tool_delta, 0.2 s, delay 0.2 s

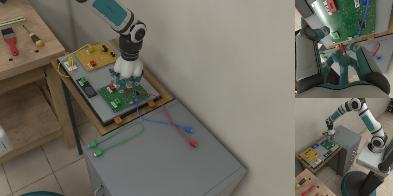R -32 736 700, -6 99 -10, 78 -2 -63, 55, tips 0 -66 147, 12 -2 145, -9 -15 108, 14 -19 85, -11 -1 145. Base. Camera 853, 5 74 67, 100 -6 0

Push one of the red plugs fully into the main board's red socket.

R515442521503512531501t500500500i486502491m497497488r499501508l514502492 B500500500
